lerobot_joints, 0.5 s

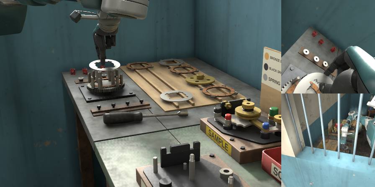R joints 84 68 -102 139 77 -37 -5, 337 -58 98, 4 10 -99, 25 96 11, 6, tips 15 31 125, 16 59 126, 7 45 63, -10 42 56, -22 42 51. Torso joints 667. Base. Camera -208 -1208 411, 49 81 -33, 85 -52 -3
{"j1.pos": 83.5, "j2.pos": 67.9, "j3.pos": -102.0, "j4.pos": 138.8, "j5.pos": 77.4, "j6.pos": -37.2, "j7.pos": -4.9, "grip.pos": 6, "thumb_x.pos": 14.9, "thumb_y.pos": 31.0, "thumb_z.pos": 124.8, "index_x.pos": 15.8, "index_y.pos": 59.4, "index_z.pos": 125.5, "middle_x.pos": 6.7, "middle_y.pos": 44.8, "middle_z.pos": 62.7, "ring_x.pos": -10.1, "ring_y.pos": 42.4, "ring_z.pos": 55.9, "little_x.pos": -22.0, "little_y.pos": 41.9, "little_z.pos": 50.7, "t1.pos": 667.2, "forward.pos": 0.0, "left.pos": 0.0, "turn_left.pos": 0.0}

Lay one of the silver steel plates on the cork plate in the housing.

{"j1.pos": 82.1, "j2.pos": 68.2, "j3.pos": -102.3, "j4.pos": 139.4, "j5.pos": 72.9, "j6.pos": -36.4, "j7.pos": -2.3, "grip.pos": 0, "thumb_x.pos": 17.0, "thumb_y.pos": 50.7, "thumb_z.pos": 118.7, "index_x.pos": 18.7, "index_y.pos": 41.9, "index_z.pos": 118.7, "middle_x.pos": 6.7, "middle_y.pos": 44.9, "middle_z.pos": 62.7, "ring_x.pos": -10.6, "ring_y.pos": 41.9, "ring_z.pos": 56.0, "little_x.pos": -21.6, "little_y.pos": 41.9, "little_z.pos": 50.6, "t1.pos": 667.2, "forward.pos": 0.0, "left.pos": -0.1, "turn_left.pos": 0.0}
